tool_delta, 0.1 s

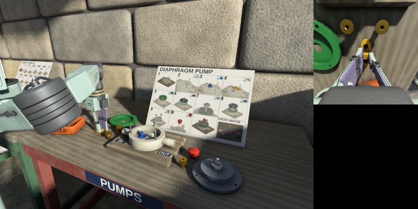R -250 347 706, 0 100 0, -46 0 -89, 13. Base. Camera 372, 0 33 95, 100 1 0

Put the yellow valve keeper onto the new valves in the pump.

R500500494500500500496 B500500500
